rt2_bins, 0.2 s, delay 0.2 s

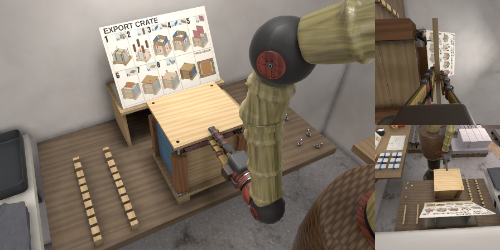R 546 -18 271, 96 -29 4, -4 1 100, 12. Base. Camera 86 478 917, 57 -48 -67, -67 -75 -3

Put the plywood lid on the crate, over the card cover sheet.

0 127 129 124 128 130 130 255 128 128 128
